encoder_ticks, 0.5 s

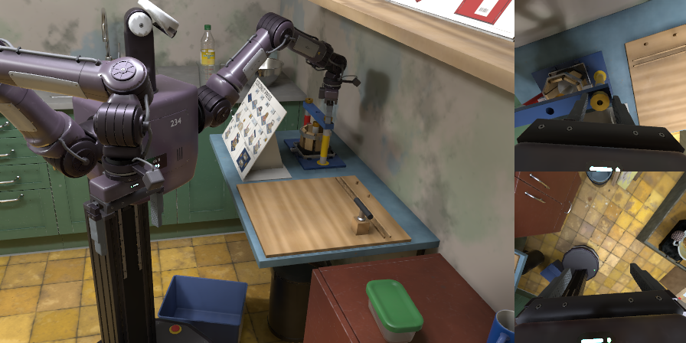R joints -6 143 24 108 -81 54 128, 405 -311 339, 0 0 -100, 0 -100 0, 110. L joints 166 43 97 72 21 62 -34, 156 772 204, 0 0 -100, 53 -85 0, 45. Torso joints 720. Base. Camera 1022 -732 842, -55 70 -46, 77 64 5
1982,3678,2326,3273,1131,2660,3499,110,3934,2542,3148,2871,2285,2749,1656,45,720,0,0,2048

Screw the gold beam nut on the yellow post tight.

1983,3680,2326,3271,1129,2662,3497,110,3936,2538,3149,2877,2279,2744,2394,45,719,0,0,2048
